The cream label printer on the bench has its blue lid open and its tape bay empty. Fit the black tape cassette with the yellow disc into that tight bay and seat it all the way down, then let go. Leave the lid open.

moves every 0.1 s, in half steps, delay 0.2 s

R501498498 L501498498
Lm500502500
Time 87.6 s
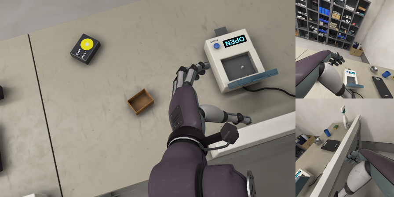C572 R625691276445566552583535544114t515476637i521609641m504609641r487610636l472611618e640623144 L528650301569561540555493417114t515524637i521391641m504391641r487390636l472389618e520624166

Li498500500m500520499r500512501l500503502
Li496500500m500553482r501549491l498528508
Li495500500m502566459r502571464l501567494
Li496500500m503550444r504560438l505576460
Lr503530450l507547439
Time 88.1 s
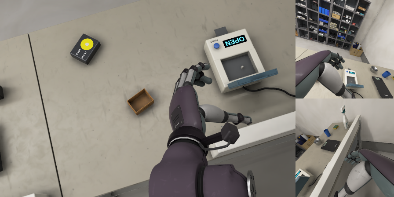C572 R625691276445566552583535544114t515476637i521609641m504609641r487610636l472611618e640623144 L528650300569561540555493417099t515524637i518391641m504430632r488423633l471407625e520624166

Lr501506471l504513453
Lm500501494r500500491l502498483
Lt500499500i500501500r500499495l501498494
L487504506t500489502i500512500
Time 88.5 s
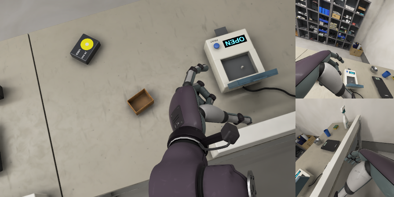C572 R625691276445566552583535544114t515476637i521609641m504609641r487610636l472611618e640623144 L528650300569561540555493417082t515525637i515391641m507465582r491468574l477470566e521624166

L469510518500498500500t500488502i500512500
L443522535499496502500t500492502i500505500
L419532552501494503500i500503500
L403542560501492503500
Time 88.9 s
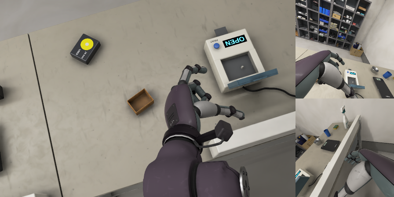C572 R625691276445566552583535544114t515476637i521609641m504609641r487610636l472611618e640623144 L525651302568561541555493417067t515515639i515402641m507465580r491468570l478468563e519623167

L395548564501490503500
L396550562501490503500t500499499
L396554562500490504500t500496501i500505500m500500499r500500499
L397556560500490504500t500499500i499500500m500499500
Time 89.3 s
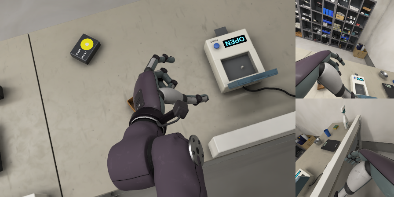C572 R625691276445566552583535544114t515476637i521609641m504609641r487610636l472611618e640623144 L508659313565562544559494419065t515515640i515403641m507465580r491468570l478468562e513622178

L397558560501490503500i500499500
L399558559501490503500m500500501
L399560559501490503500r500500501
L400562557500490504500
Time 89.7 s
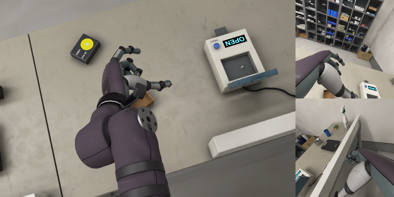C572 R625691276445566552583535544114t515476637i521609641m504609641r487610636l472611618e640623144 L489669325562563547563495423064t515513640i515404641m507464580r491468570l478468562e506622192

R501500498 L402564558500490504500
L402564556501490503500
L404566557501490503500
L405568555501490503500
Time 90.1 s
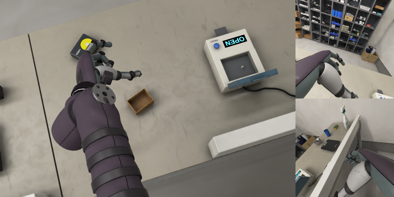C572 R625691276445566552583535544114t515476637i521609641m504609641r487610636l472611618e640623144 L471680335558564550567497426064t515513640i515403641m507465580r491468570l478468562e500625208

L405572555500490504500
L407574556500490504500
L410576554501490503500
L414578554501490503500
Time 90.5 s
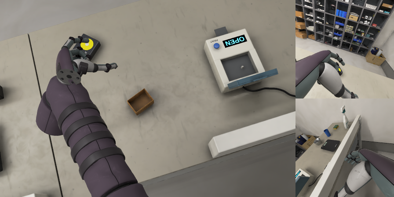C572 R625691276445566552583535544114t515476637i521609641m504609641r487610636l472611618e640623144 L454693346554566553571498430064t515513640i515403641m507465580r491468571l478468562e496632227

L417582553503490503500
L422586555503490503500
L427592553501490503500
L440592549501490503500
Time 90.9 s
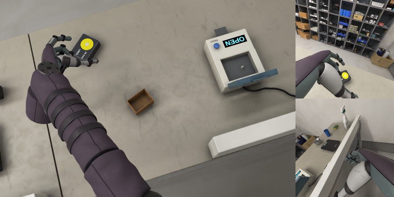C572 R625691276445566552583535544114t515476637i521609641m504609641r487610636l472611618e640623144 L438708356550566556575499434064t515513640i515403641m507465580r491468571l478468562e490645242

L455590542501492503500
L471578534
L486564525502494501500
L497542514502496501500
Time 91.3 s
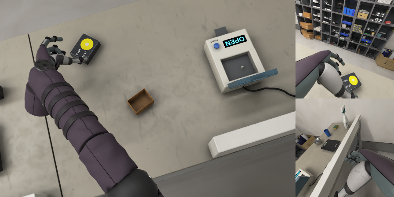C572 R625691276445566552583535544114t515476637i521609641m504609641r487610636l472611618e640623144 L427725365546567558578500437064t515513640i515403641m507465580r491468571l478468562e483662253

L502520505
hold
L501498498
hold
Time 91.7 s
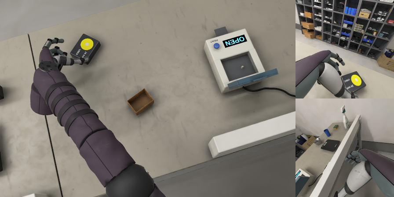C572 R625691276445566552583535544114t515476637i521609641m504609641r487610636l472611618e640623144 L426732368545567559579501439064t515513640i515403641m507465580r491468571l478468562e481669257

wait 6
L501494496
hold
L501494496
hold
L501496496
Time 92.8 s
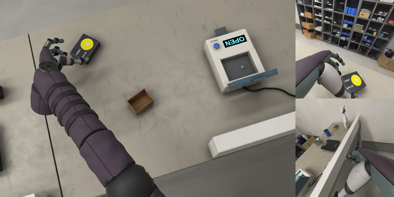C572 R625691276445566552583535544114t515476637i521609641m504609641r487610636l472611618e640623144 L426732368545567559579501439064t515513640i515403641m507465580r491468571l478468562e481669257

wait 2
L512510513t500495500i500505500
L521526528
L528542537i500505500
L527548534t500498500i500504500m500500499r500500499
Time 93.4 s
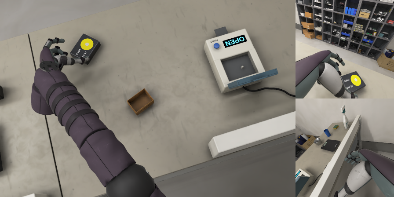C572 R625691276445566552583535544114t515476637i521609641m504609641r487610636l472611618e640623144 L426732368545567559579501439063t515512640i515404641m507465580r491468571l478468562e481669257

L521542523t500490501i500512500m500500497r500500497l500500498
L512530513t500497500i500504500m500500499r500500499l500501500
L505516504t500501500i500497500m500500501r500500501l500500501
hold
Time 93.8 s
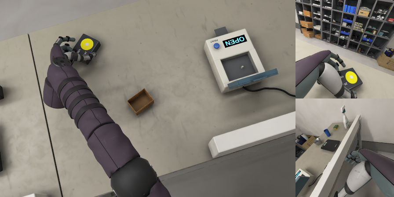C572 R625691276445566552583535544114t515476637i521609641m504609641r487610636l472611618e640623144 L431740375545567559579501439053t515506640i515412641m507465579r491468569l478468562e482675261

hold
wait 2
Lt500490500i500512500
hold
Lt500490500i500511500
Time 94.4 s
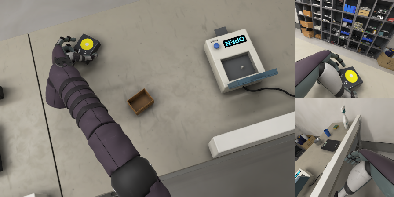C572 R625691276445566552583535544114t515476637i521609641m504609641r487610636l472611618e640623144 L432743375545567559579501439054t515507640i515410641m507465580r491468570l478468563e482676262

L501498498t500499500i500501500
Lt500496500i500506499m500500498r500500498l500500498
Lt500490500i501513498m500500496r500500496l500500497
Lt500486500i501516497l500500497
Lt500486500m500500496r500500496l500500497
Lt500483499i501517497m500500496r500499496l500500497
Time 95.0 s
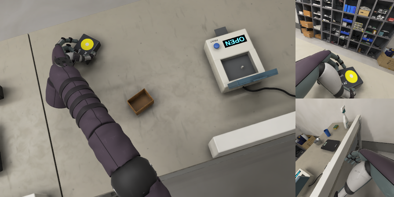C572 R625691276445566552583535544114t515476637i521609641m504609641r487610636l472611618e640623144 L432743375545567559579501439042t516499640i515420641m507465578r491467568l478468561e482677262

L501496498m500500496l500499497
Lm500500496r500499497l500499497
Lm500500496r500499497l500499497
hold
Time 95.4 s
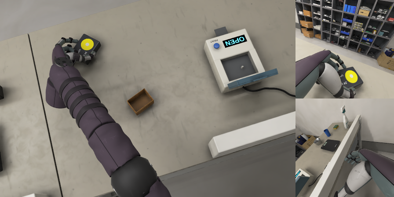C572 R625691276445566552583535544114t515476637i521609641m504609641r487610636l472611618e640623144 L432743375545567559579501439041t516499640i515421640m507465573r491467563l478468558e482677262

Lm500499496r500499497l499499497
hold
Lr500499498
L501488496m500498498r499498498l500498499
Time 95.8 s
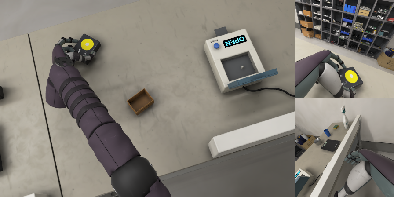C572 R625691276445566552583535544114t515476637i521609641m504609641r487610636l472611618e640623144 L432743376545567559579501439041t515499640i515421640m507465569r491465560l478467554e482677262

L505474498
L517456496500504500500
L535440494500510500500
L558430491500514500500
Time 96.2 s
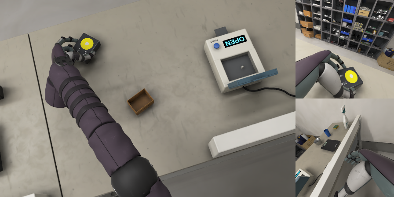C572 R625691276445566552583535544114t515476637i521609641m504609641r487610636l472611618e640623144 L432741376545567559579501439042t515499640i515421640m507462565r490463557l477464552e482676261

L582428488500518500500
L601436484500520500500
L612446482500522500500
L617456482500522500500
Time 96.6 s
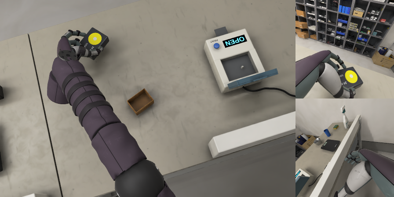C572 R625691276445566552583535544114t515476637i521609641m504609641r487610636l472611618e640623144 L443729374550567555574501432042t515499640i515421640m507462565r490463557l477464552e486666259

L620464481500522500500
L620470481500522500500
L620474481500520500500
L621476482500520500500t502484500
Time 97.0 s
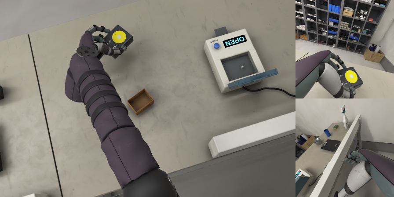C572 R625691276445566551583535544114t515476637i521609641m504609641r487610636l472611618e640623144 L464722371556567548564501423042t515499640i515421640m507462565r490463557l477464552e491654253

L624480480500522500500
L624482480498522499500
L624486480498522499500
L622486480500520500500
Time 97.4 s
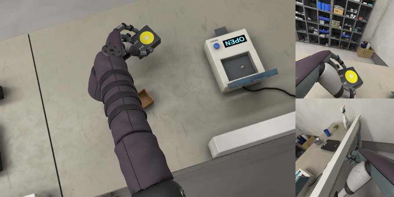C572 R625691276445566552583535544114t515476637i521609641m504609641r487610636l472611618e640623144 L486719368562567541554501416043t516499640i515421640m507462565r490463557l477464552e496646248

L622490480500520500500
L622492480500520500500
L625496479500522500500
L625496479500522500500
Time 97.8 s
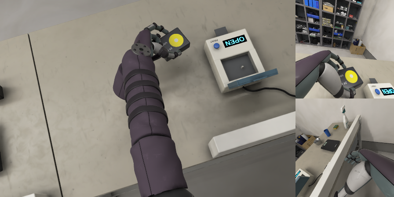C572 R625691276445566552583535544114t515476637i521609641m504609641r487610636l472611618e640623144 L508717364566567533544501410043t516499640i515421640m507462565r490463557l477464552e500641245

L625498479500522500500
L623502478498520499500
L624506476500520500500
L617510476500520500500
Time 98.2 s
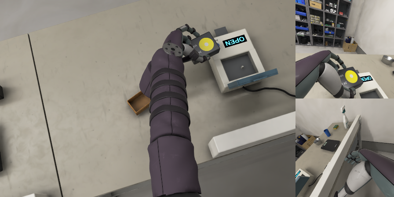C572 R625691276445566552583535544114t515476637i521609641m504609641r487610636l472611618e640623144 L530717361570567524531501405043t516499640i515421640m507462565r490463557l477464552e504639243

L607512476500518500500
L587514476500514500500
L563518478500510500500
L540514481
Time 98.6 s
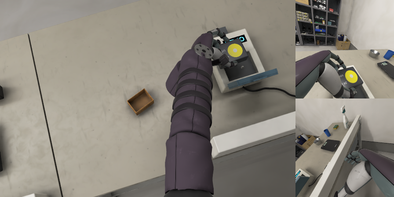C572 R625691276445566552583535544114t515476637i521609641m504609641r487610636l472611618e640623144 L550720357572567515520501402043t516499640i515421640m507462565r490463557l477464552e508638244

L517510490
hold
L501498498
hold
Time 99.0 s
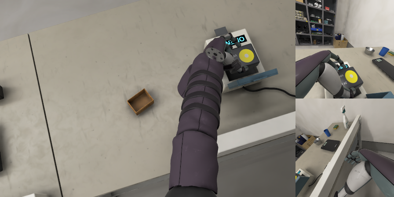C572 R625691276445566552583535544114t515476637i521609641m504609641r487610636l472611618e640623144 L557722354573567513517501401043t516499640i515421640m507462565r490463557l477464552e509639245

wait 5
L502506490
L502512484501502503500
L502520484
L502520490
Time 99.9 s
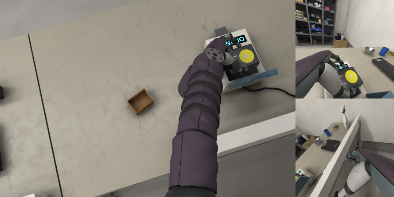C572 R625691276445566552583535544114t515476637i521609641m504609641r487610636l472611618e640623144 L557722354573567513517501401043t516499640i515421640m507462565r490463557l477464552e509639245

L501524496500500500500
L501524498
L501524498
L499520497
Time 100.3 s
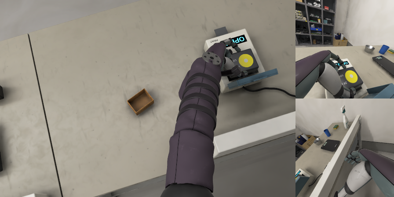C572 R625691276445566552583535544114t515476637i521609641m504609641r487610636l472611618e640623144 L557727352572568513516501401043t516499640i515421640m507462565r490463557l477464552e507640246

L499518497
L501516498
L501514496
L501510498
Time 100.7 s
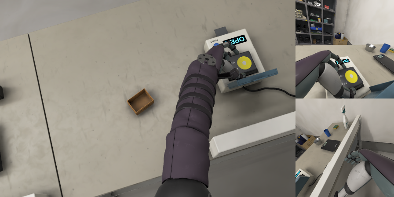C572 R625691276445566552583535544114t515476637i521609641m504609641r487610636l472611618e640623144 L557731352572568513516501401043t516499640i515421640m507462565r490463557l477464552e506642248

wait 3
Lt500492500i500508499
L501498496t499500500i500500501
Lt500502500i500498500
L501494498t500504500i500496500
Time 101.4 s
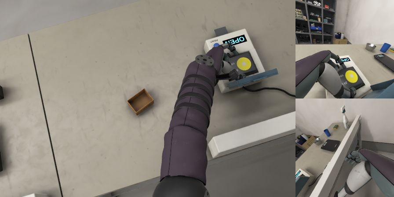C572 R625691276445566552583535544114t515476637i521609641m504609641r487610636l472611618e640623144 L557733352572568513516501401043t517499640i515421640m507462565r490463557l477464552e505643249

L500486500t500510500i500488499m500501504r500502503l500501502
L497472501t499510500i500488500m500503508r500502506l500503506
L490454503t499505500i500492500m500503509r501502506l501504507
L481440503t499499500i500499500m500502509r501501507l500503507
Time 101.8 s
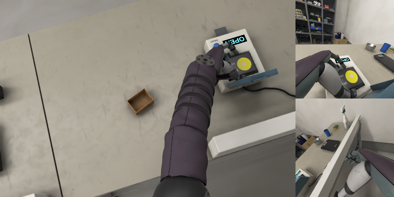C572 R625691276445566552583535544114t515476637i521609641m504609641r487610636l472611618e640623144 L557732352572568513516501401051t517504640i515415641m507462566r490464558l477464552e505643249

L469426503m500500506r501502506
L455416499m500500504r500502505l500500503
L439416495m500500502r500501503
L434420493
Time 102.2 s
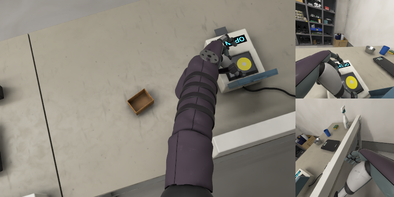C572 R625691276445566552583535544114t515476637i521609641m504609641r487610636l472611618e640623144 L555723353572568513516501401057t515508640i516408640m507465577r491466567l478469561e507639245

L437434490m500500501r500500501
L447448492
L466470493
hold
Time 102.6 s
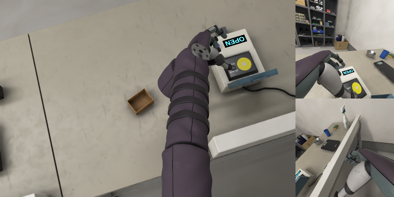C572 R625691276445566552583535544114t515476637i521609641m504609641r487610636l472611618e640623144 L544709352572568513516501401056t515508640i516408640m507465579r491467570l478468562e506635238

L497496497
hold
hold
hold
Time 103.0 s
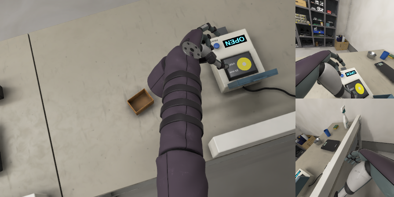C572 R625691276445566552583535544114t515476637i521609641m504609641r487610636l472611618e640623144 L539706352572568513516501401056t515508640i516408640m507465580r491468570l478468562e506634236

hold
hold
hold
hold
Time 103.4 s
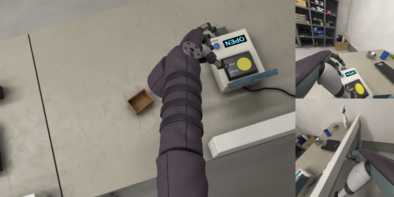C572 R625691276445566552583535544114t515476637i521609641m504609641r487610636l472611618e640623144 L539706352572568513516501401056t515508640i516408640m507465580r491468570l478468562e506634236

hold
hold
hold
hold
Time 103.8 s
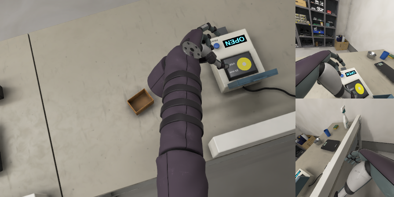C572 R625691276445566552583535544114t515476637i521609641m504609641r487610636l472611618e640623144 L539706352572568513516501401056t515508640i516408640m507465580r491468570l478468562e506634236

done
